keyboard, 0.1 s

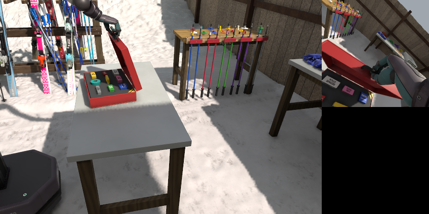R -251 354 1329, 19 98 8, 91 -21 36, 0, tips 15 44 124, 23 54 125, 6 52 125, -10 40 64, -21 39 58. Base. Camera 1471, 1 52 85, 100 -3 0

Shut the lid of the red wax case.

> a19 f10 s7 i1 l2 index 1 -1 0 middle -1 -1 0 ring 0 1 -2 little 1 1 -2
